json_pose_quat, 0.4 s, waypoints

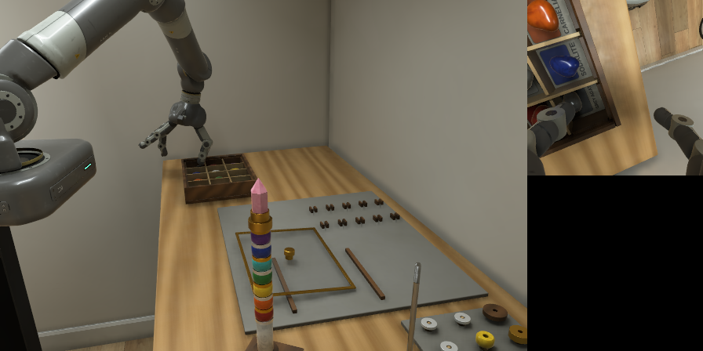R 259 578 77, -23 2 -97, -97 12 23, 99, tips 0 -63 176, 30 123 159, 0 60 178, -30 125 156. Base. Camera 555 -752 486, -3 94 -35, 100 2 -3
{"arm": {"position": [0.259, 0.578, 0.077], "rotation": [0.080, 0.658, -0.743, -0.086], "gripper": 0.099, "thumb": [0.000, -0.063, 0.176], "index": [0.030, 0.123, 0.159], "middle": [0.000, 0.060, 0.178], "ring": [-0.030, 0.125, 0.156]}, "base": [0.000, 0.000, 0.000]}

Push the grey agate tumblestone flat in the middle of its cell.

{"arm": {"position": [0.249, 0.579, 0.073], "rotation": [0.078, 0.657, -0.745, -0.086], "gripper": 0.100, "thumb": [0.000, -0.062, 0.176], "index": [0.030, 0.125, 0.157]}, "base": [0.000, 0.000, -0.001]}
